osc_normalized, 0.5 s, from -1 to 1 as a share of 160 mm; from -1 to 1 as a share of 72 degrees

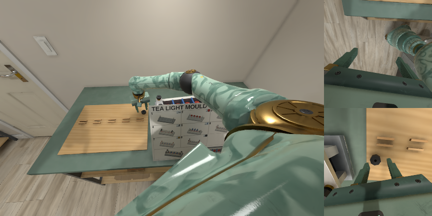R 560 -227 914, 1 1 -100, 27 96 1, 50. L 344 290 1196, 0 0 -100, -70 -72 0, 110. Base. Head -37 49. Camera 100 -47 1466, 53 -40 -75, -60 -80 0

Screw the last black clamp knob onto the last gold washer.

[-0.026, -0.037, -0.117, 0.000, 0.001, -0.011, 0.10, 0.000, 0.000, 0.000, 0.000, 0.000, 0.000, -1.00, 0.000, 0.000, 0.000, 0.000, 0.000]
